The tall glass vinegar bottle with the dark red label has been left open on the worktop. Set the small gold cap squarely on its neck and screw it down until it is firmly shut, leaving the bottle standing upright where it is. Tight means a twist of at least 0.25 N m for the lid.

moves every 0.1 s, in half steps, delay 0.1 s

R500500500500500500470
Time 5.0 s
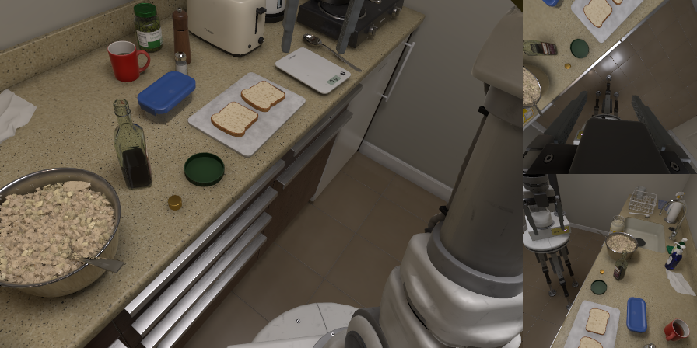C550 R527578382500600500599500514080e541508298

R488510498500498500500
R472524495500494500500
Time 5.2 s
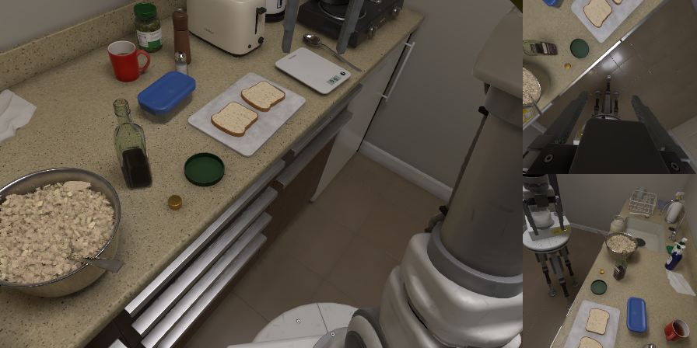C550 R527578382500600500599500514072e541508298

R448544490500490500500
R429560487500484500500
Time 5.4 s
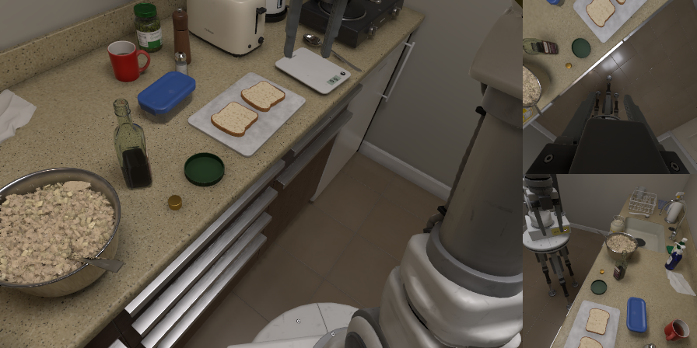C550 R523581381500600500599500517050e541508298

R415574485500478500500
R409584486500472500500
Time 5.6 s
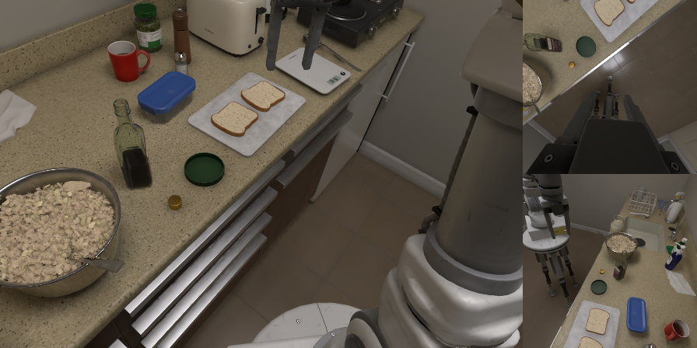C550 R518586380500600500598500521050e539508299

R407590484500468500500
R407594484500466500500
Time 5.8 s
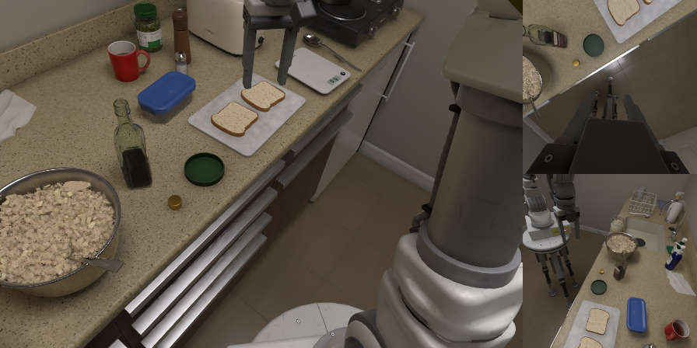C550 R507597378500600500595500532050e537509301

R409596484500464500500
R411600483500462502500
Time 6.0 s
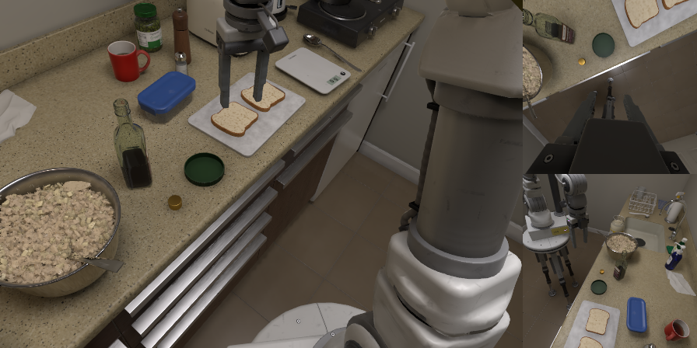C550 R498606377501600500590500543050e534511305

R415604485500462502500
R421606487502462502500
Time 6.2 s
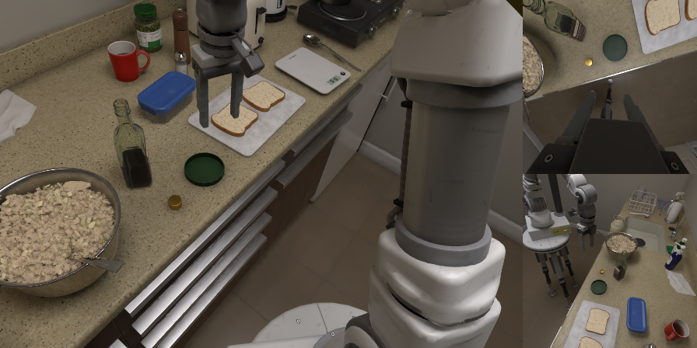C550 R489616375500600500584500555050e530513310

R425610487500464500500
R434610489500468500500
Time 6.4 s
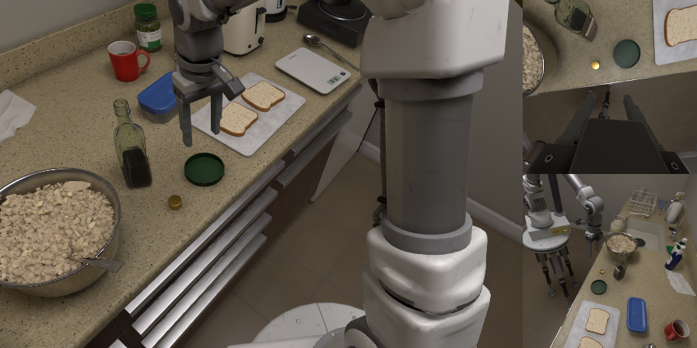C550 R481627374500600500576500566050e526517315

R440618490500472500500
R448622490502474502500
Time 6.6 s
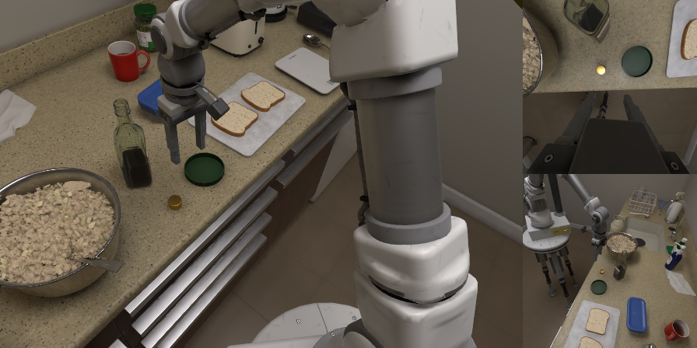C550 R476635373501600499570500572050e521522321

R462614491502482502500
R474602495500490502500
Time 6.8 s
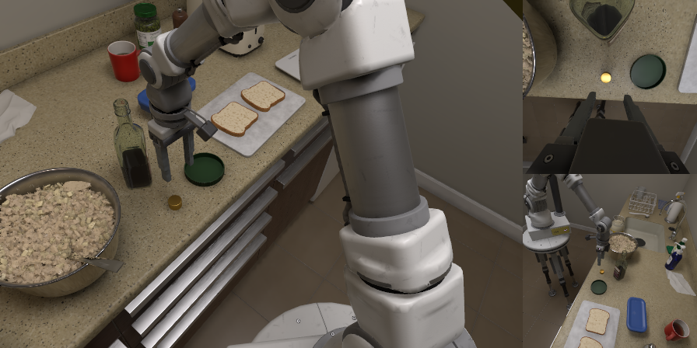C550 R469651371500600500561500579050e515528326

R484584499
R492564500
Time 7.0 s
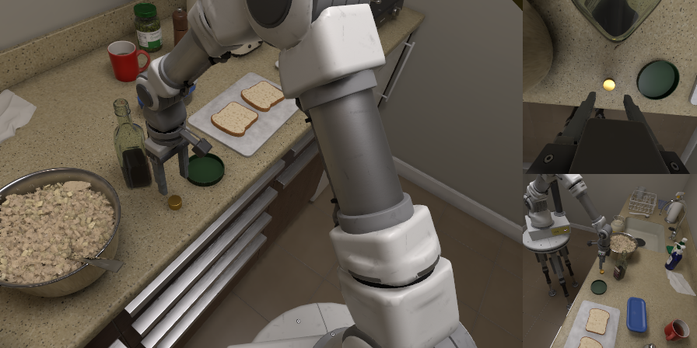C550 R467658371500600500560500580050e511534330

R498542500502500500500
R498526500
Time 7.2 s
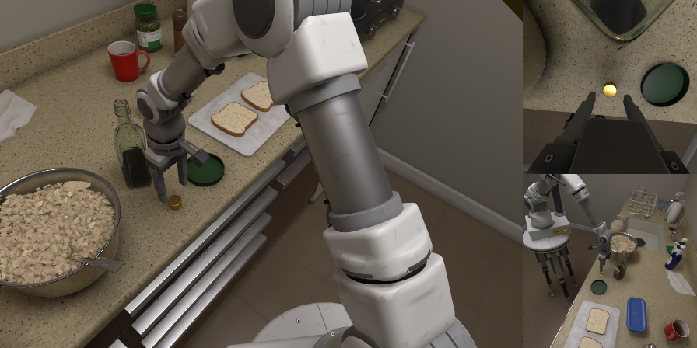C550 R466665371500600499559501581050e508538333

R500514500
hold
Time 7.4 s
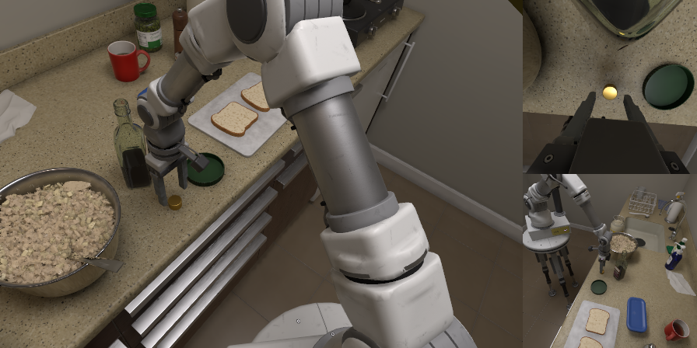C550 R466669371500600500559500581050e507540334

hold
hold
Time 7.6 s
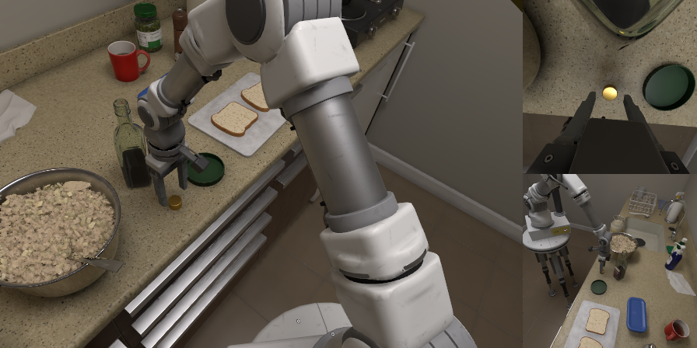C550 R466669371500600500559500581050e507540334

R500502500
R500514500
R500530500500500500496
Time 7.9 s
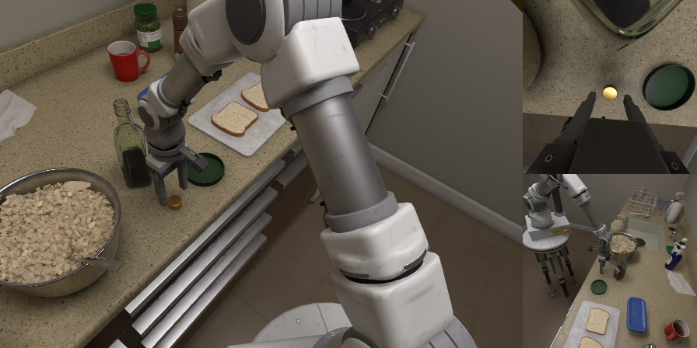C550 R466669371500600500559500581050e507540334

R500536498
R500534500500500500494
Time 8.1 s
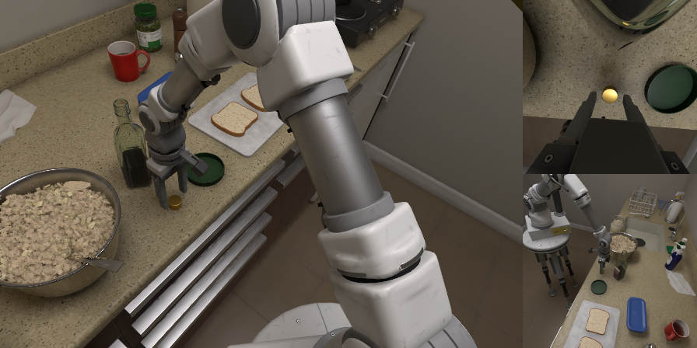C550 R466673371500600500559500581046e506542335

R502526500
R502518500
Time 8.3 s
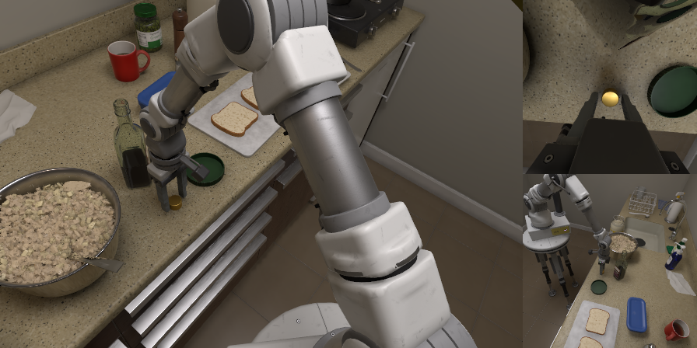C550 R466676371500600500559500581042e505544336

R500508500
hold
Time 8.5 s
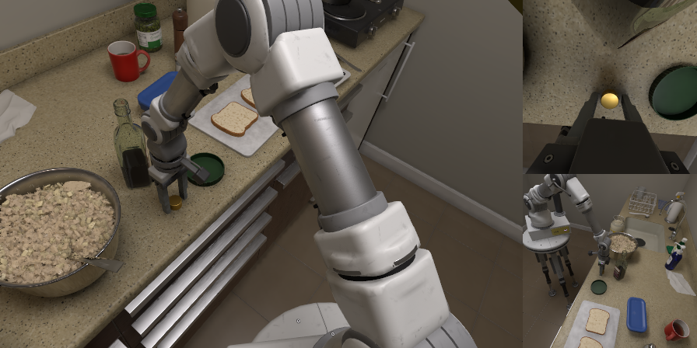C550 R467678371500600500559500581042e504545337

hold
R500498500500500500460
R500498500500500500460
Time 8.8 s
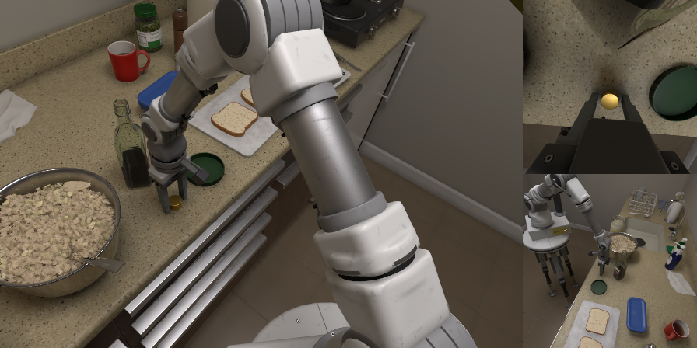C550 R466678371500600500559500581042e504545337

R500500500500500500465
hold
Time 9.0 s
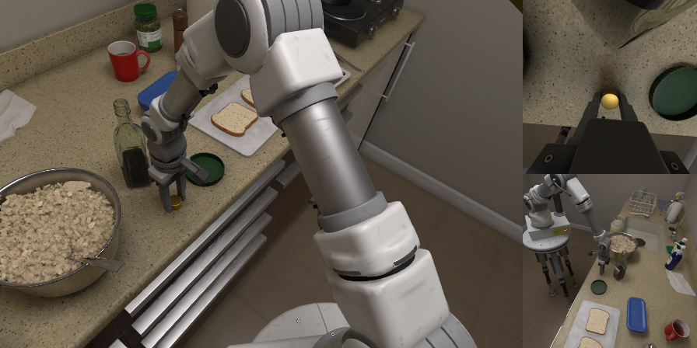C550 R466678371500600500559500581032e504545337

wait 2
R500480500500498500500
R498456500500492500500
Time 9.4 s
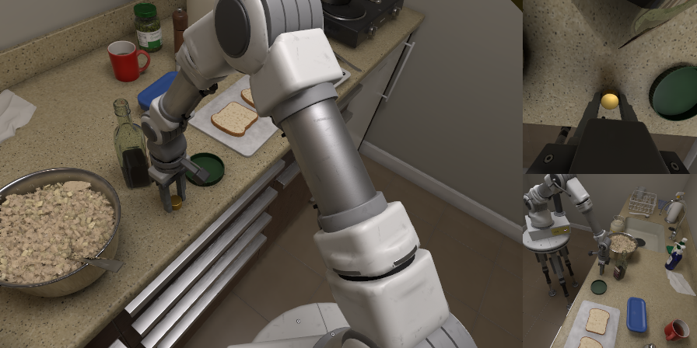C550 R466678371500600500559500581032e504545337

R498426502500470500500
R498408502500446500500
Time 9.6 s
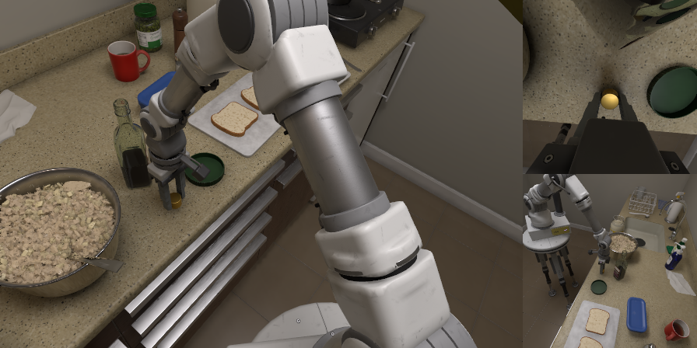C550 R466675371500600500559500581032e506543336

R494396504500424500500
R490392506500410500500
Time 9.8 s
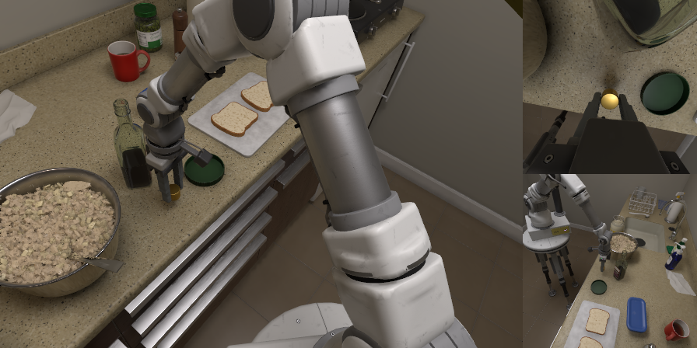C550 R466665371500600500543500590032e510538334

R488396508498402500500
R486402511498400498500
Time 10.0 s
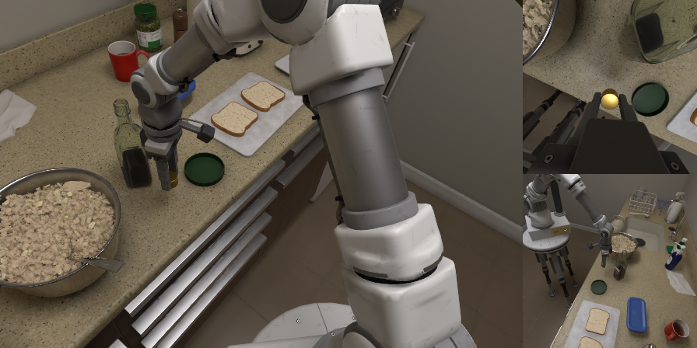C550 R465654372500600501514499599032e515533332

R482406513500398500500
R479410515500396500500
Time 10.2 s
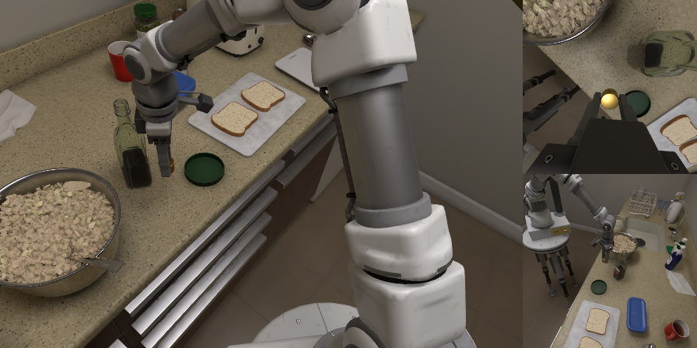C550 R464644373500600500479500598032e520531332

R475412519500396500500
R465410523500394500500
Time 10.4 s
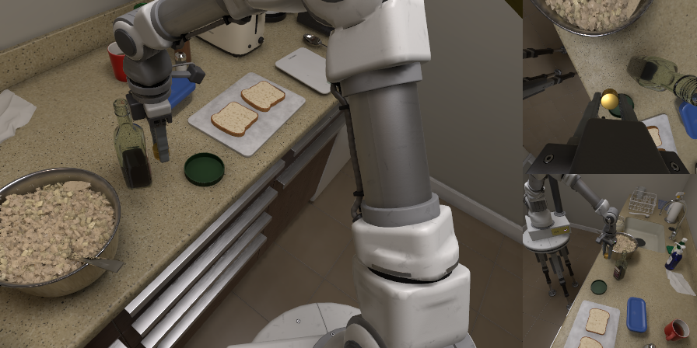C550 R462635374500600500446500584032e523529331

R455414530500398500500
R447422536500404500500
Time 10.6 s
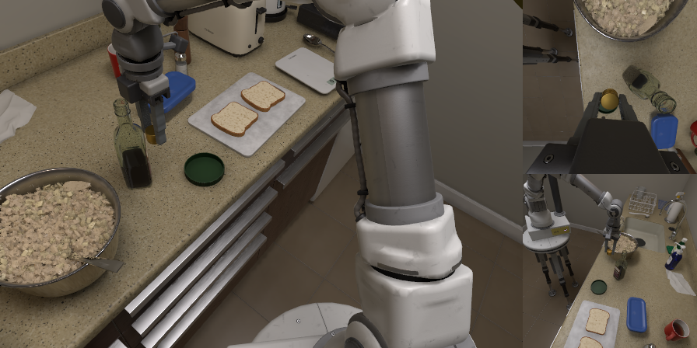C550 R459625376500600500419500559032e525530332

R440440542500418500500
R440462542500436500500
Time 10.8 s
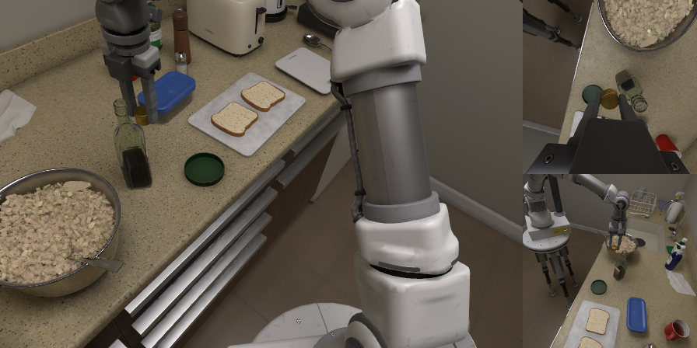C550 R454617380500600500404500529032e523532335

R449490534500458500500
R463506523500476500500
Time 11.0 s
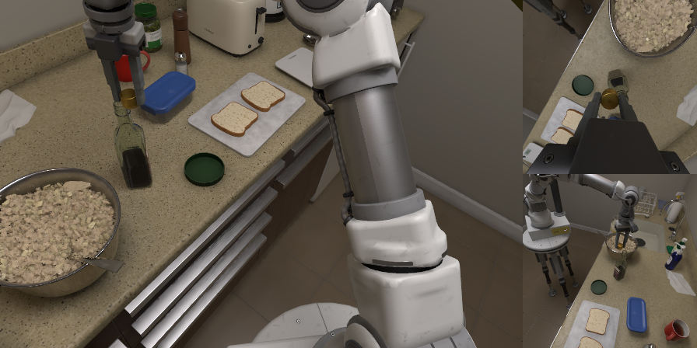C550 R448613384500600500400500506032e518538338

R480514513
R492512506
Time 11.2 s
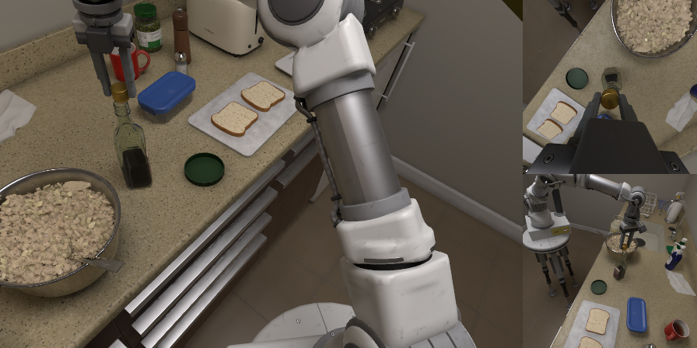C550 R444613386500600500400500498032e514542340

R496508502
hold
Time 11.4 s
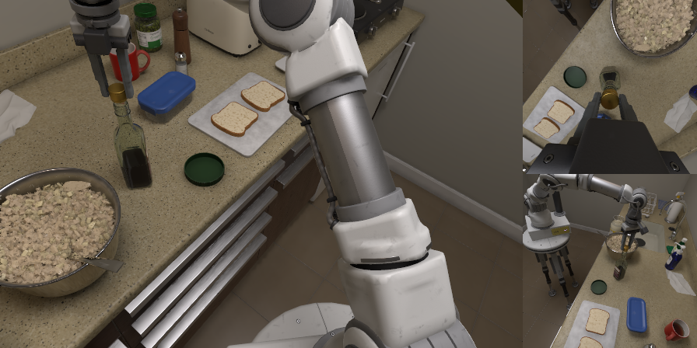C550 R443614387500600500400500496032e513543340

R500500500500498500500
hold
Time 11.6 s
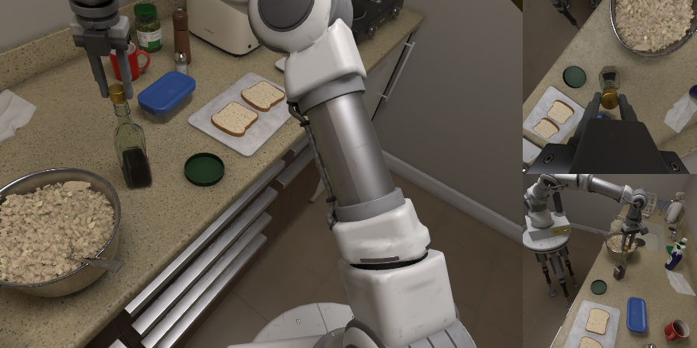C550 R442615387500600500400500496032e513544340

hold
hold
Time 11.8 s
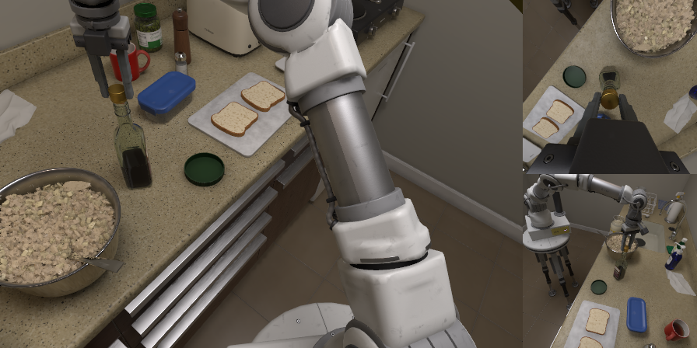C550 R442615388500600500400500495032e513544340

R500504500
R500508500
R500512502
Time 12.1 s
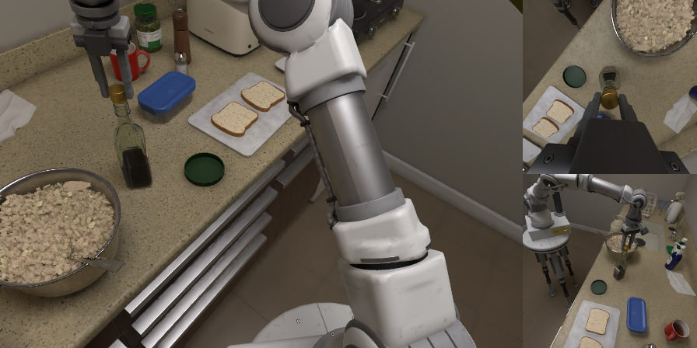C550 R442615388500600500400500495032e513544340

R500512502
R500512500
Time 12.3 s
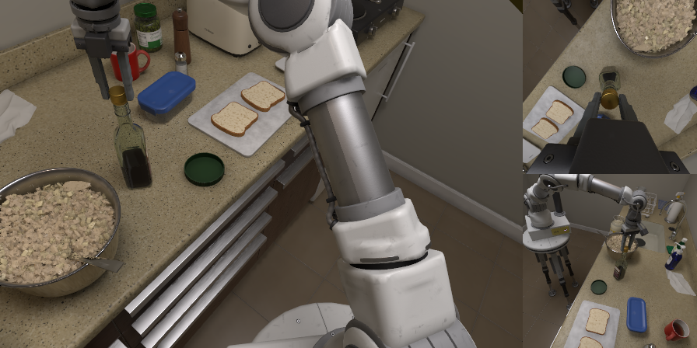C550 R442616387500600500400500495032e513544341

R500512500
R500512500
